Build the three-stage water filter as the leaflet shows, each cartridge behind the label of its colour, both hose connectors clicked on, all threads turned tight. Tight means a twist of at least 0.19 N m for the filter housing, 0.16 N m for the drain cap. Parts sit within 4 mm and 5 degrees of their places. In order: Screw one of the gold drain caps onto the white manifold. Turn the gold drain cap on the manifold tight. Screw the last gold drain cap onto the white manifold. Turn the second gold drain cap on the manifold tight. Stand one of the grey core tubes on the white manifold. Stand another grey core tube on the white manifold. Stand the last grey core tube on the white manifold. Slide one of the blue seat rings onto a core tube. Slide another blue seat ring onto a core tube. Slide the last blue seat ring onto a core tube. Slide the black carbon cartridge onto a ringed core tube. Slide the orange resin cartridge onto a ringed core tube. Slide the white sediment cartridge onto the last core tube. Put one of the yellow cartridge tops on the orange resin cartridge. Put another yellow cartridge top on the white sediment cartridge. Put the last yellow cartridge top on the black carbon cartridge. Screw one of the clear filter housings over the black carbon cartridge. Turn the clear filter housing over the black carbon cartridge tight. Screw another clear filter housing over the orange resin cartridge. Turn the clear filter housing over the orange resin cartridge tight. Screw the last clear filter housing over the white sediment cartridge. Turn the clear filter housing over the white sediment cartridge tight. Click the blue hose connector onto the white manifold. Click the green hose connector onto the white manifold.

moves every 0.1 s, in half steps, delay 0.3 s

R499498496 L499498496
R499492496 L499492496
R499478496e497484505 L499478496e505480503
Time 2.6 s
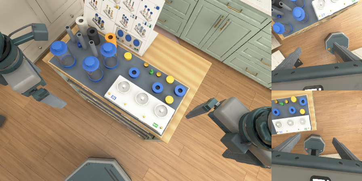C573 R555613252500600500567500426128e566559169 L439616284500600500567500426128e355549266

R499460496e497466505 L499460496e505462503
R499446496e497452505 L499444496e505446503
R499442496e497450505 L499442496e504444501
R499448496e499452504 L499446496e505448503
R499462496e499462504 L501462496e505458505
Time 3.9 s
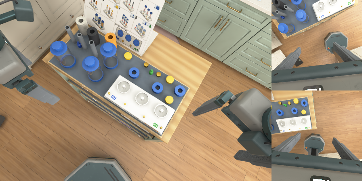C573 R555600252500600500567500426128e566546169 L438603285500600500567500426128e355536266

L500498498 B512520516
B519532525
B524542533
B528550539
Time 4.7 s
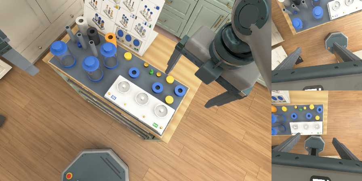C573 R536600288500600500575500434128e557546201 L417603307500600500575500434128e339536277

B523541532
B518531525
B511520516
hold
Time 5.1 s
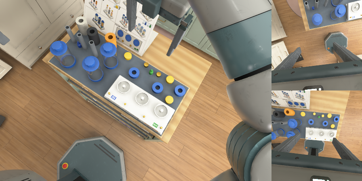C573 R511600322500600499582499443128e543546239 L391603327500600500582500443128e317536288

hold
hold
hold
hold
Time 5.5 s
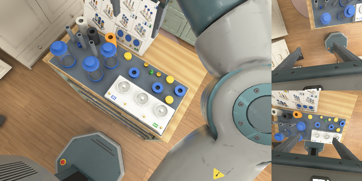C573 R503600333500600499584499446128e536546254 L382604333500600500584500446128e307536292

hold
hold
hold
hold
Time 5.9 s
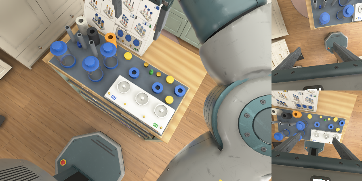C573 R503600332500600500584500446128e536546254 L383603332500600500584500446128e307536292

R502498492 L502496494 E497501
E479506
E448514
E414523
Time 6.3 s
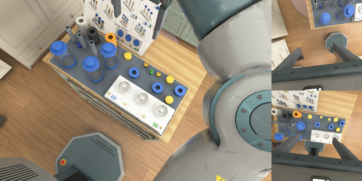C573 R503600332500600500584500446128e536546254 L382603332500600500584500446128e307536292

L500498496 E388530
E379532
E389530
E417522
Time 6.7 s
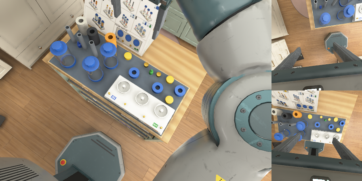C573 R503600332500600500584500446128e536546254 L382603333500600500584500446128e307536292

hold
hold
hold
hold
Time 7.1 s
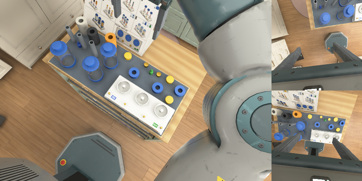C573 R503600332500600500584500446128e536546254 L382603332500600500584500446128e307536292

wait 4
L499498498
L497500500499498498500
L493500500500496497500
L488502504499494496500
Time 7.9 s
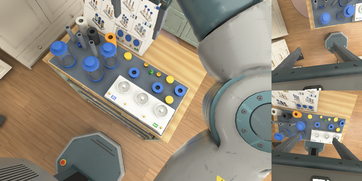C573 R503600332500600500584500446128e536546254 L382603332500600500584500446128e307536292

L483504508501494494500e485518497
L480506510500492493500e482522496
L478508511500490493500e480524493
L477512513498490491500e476532495
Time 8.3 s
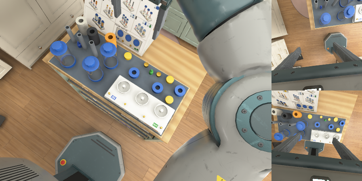C573 R503600332500600500584500446128e536546254 L381604333501600499585499447128e306538292

L474516515498488491500e475538497
L473518518497488490500e470544497
L472522519499486488500e472550499
R500498497 L473528521498488487500e469556499
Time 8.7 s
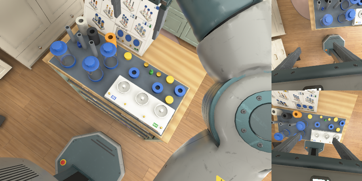C573 R503600332500600500584500446128e536546254 L377605336506600499588494452128e301543291

L473532521496488488500e472560503
L477538520495488486500
L481542522495488486500e480566510
L487548522495488486500e482572513
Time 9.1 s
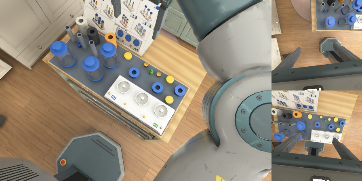C573 R503600332500600500584500446128e536546254 L372610340514599498590487459128e296552289

L493550523493490488500e487576520
L500554523493492488500e493582528
L508558524492494489500e498586534
L517560522492496489500e507584540
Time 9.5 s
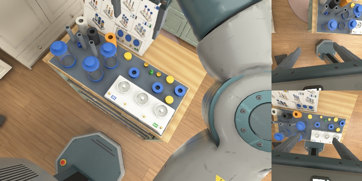C573 R503600332500600500584500446128e536546254 L369617344523597496591477467128e291564290

L525562523492498489500e513584543
L535560523492500489500e518582547
L544558525491502492500e527576552
L551556524494504495500
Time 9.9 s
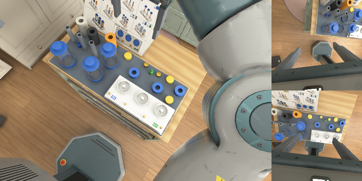C573 R503600332500600500584500446128e536546254 L370627349531595492591468472128e290577294

L558554524495506496500e543564560
Re496500505 L563550523496508498500e549556561
L567544522496508498500e553546563
L573540523498510501500e560536565
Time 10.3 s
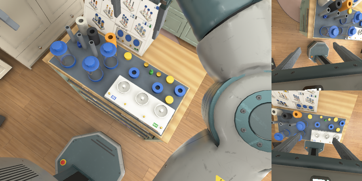C573 R503600332500600500584500446128e536546254 L376638354536592486588461473128e294590303

L575534523500510503500e562526566
L574528522502512506500e567514565
L570520522503512508500e566504560
L567514522504512509500e570496560
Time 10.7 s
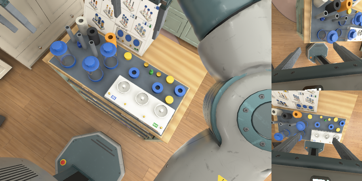C573 R503600332500600500584500446128e536546254 L388647358536591481586459470128e302599313

L564510522506512511500e570490555
L561506521508512511500e570482552
L555500523510512513500e569476548
L550496522511510514500e565470543
